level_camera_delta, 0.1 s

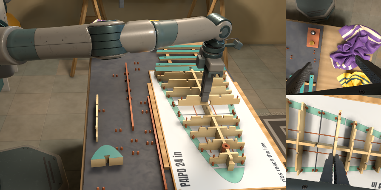R 240 638 943, 0 100 0, 10 0 -99, 5. L -105 514 1564, 0 100 0, -38 0 92, 128. Base. Camera 1620, 2 56 83, 100 -4 0

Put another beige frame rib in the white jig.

R499500502500500500495 L500500500500500500500 B500500500
